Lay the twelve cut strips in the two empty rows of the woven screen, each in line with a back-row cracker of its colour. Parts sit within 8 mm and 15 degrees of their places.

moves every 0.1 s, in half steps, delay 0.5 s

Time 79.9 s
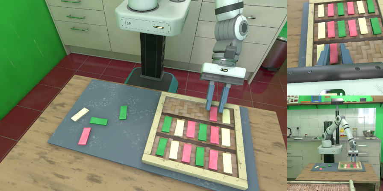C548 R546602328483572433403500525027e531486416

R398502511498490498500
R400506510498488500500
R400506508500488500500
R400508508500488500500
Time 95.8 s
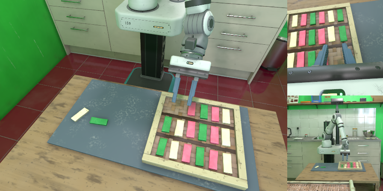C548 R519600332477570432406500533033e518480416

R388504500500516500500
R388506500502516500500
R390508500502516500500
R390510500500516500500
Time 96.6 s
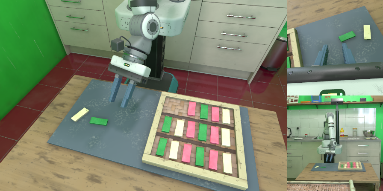C548 R469601331462570440416500554033e494479413

R459510499
R480504502
hold
R502498500
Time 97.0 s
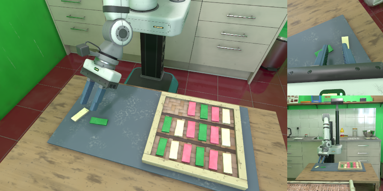C548 R451603331457571444420500561033e484483411

R502500500
hold
R500500500
R498506498
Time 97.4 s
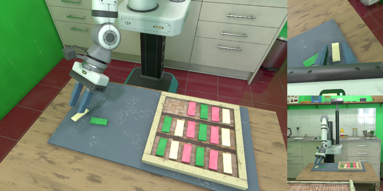C548 R445605331456571445422500562033e480484410

R495518497
R495526495
R495528495500498500500
R498524498
R498516500
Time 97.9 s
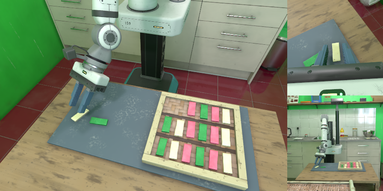C548 R445606331456571445422500562033e480484410

R500508500
hold
hold
R500498500500500500485
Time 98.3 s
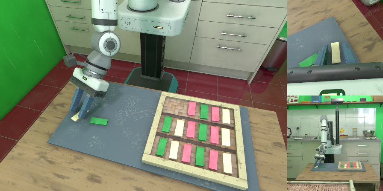C548 R444611330456571444421500562033e479489407

hold
hold
hold
hold
hold
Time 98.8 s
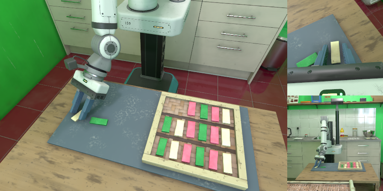C548 R444612330456571444421500562033e479489406

R500486500500500500496
R502470502
R516456501500498500500
R535452502500496500500
R562456503500492500500
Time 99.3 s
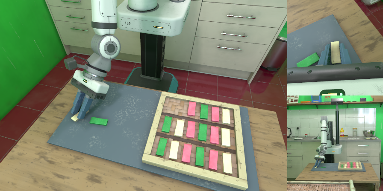C548 R444612330456571444421500562022e479489406

R586462504500488500500
R601474506500486500500
R605482505500484500500
R605490505500484500500
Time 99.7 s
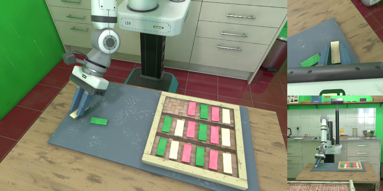C548 R448604330457571444420500561021e482483411

R605494505500484500500
R605498505500486500500
R605500505500486500500
R605502505500484500500
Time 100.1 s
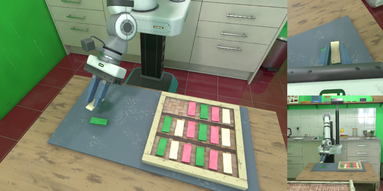C548 R468598332463570440415500553021e492478415

R605506505500484500500
R605510505500486500500
R603510506500486498500
R592512505500486498500
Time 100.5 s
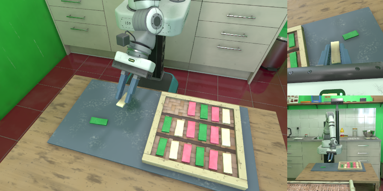C548 R487597333468570436410500545021e503476417

R580512504500488500500
R559512501500490500500
R539510503
R517506503
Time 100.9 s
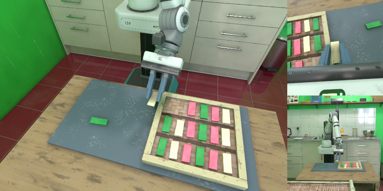C548 R513599334476570433406500533021e514477417

hold
hold
hold
R500498500
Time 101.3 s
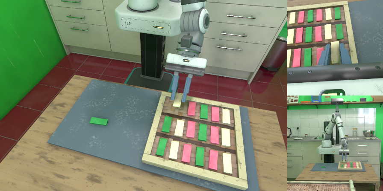C548 R525601335481570432404500527021e521480417

R500500500
R500512498
R497524496
R497530494
R497528496
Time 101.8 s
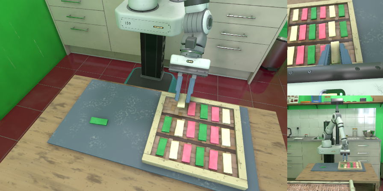C548 R527602335481570431404500527021e522480417

R502518500
R504510499
R504504499
hold
